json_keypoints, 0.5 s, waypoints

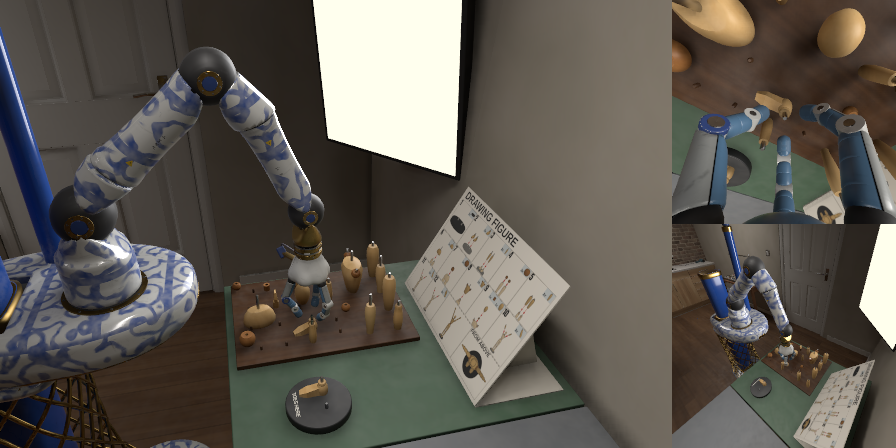R 467 19 69, 0 0 -100, 100 6 0, 41, tips 0 -28 147, 25 15 147, -25 14 147. Base. Camera 332 -933 828, 18 85 -49, 98 -21 -2
{"arm": {"points": [467.4, 20.0, 189.3, 437.0, 17.6, 69.3, 497.5, 21.4, 69.2], "thumb": [0.0, -27.8, 146.7], "index": [24.8, 14.5, 147.0], "middle": [-24.7, 14.1, 146.7]}, "base": [0.0, 0.0, 0.000]}

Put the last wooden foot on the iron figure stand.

{"arm": {"points": [468.8, 20.1, 161.5, 454.4, 18.9, 41.6, 482.5, 20.4, 41.5], "thumb": [0.0, -12.1, 145.8], "index": [9.5, 5.8, 145.7], "middle": [-10.0, 6.0, 145.4]}, "base": [0.0, -0.1, 0.000]}
